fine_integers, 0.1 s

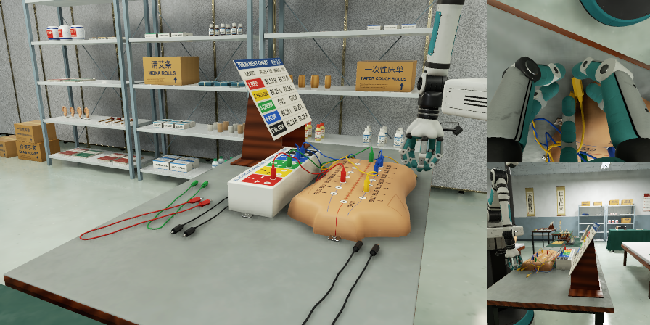R 393 40 42, -2 8 -100, -24 97 9, 38, tips 0 -20 147, 19 -6 147, 18 25 146, -18 25 147, -20 -7 147. Base. Camera -565 947 395, 91 -31 -27, -32 -95 -1
39308,3998,4196,3725,-31065,-1354,3822,0,-2013,14674,1943,-624,14683,1796,2456,14633,-1810,2487,14658,-1955,-656,14672,0,0,0

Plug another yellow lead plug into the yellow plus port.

39255,3914,2821,3737,-31078,-1335,3777,0,-1998,14668,1938,-625,14687,1747,2419,14634,-1785,2459,14658,-1981,-673,14684,5,-11,-1
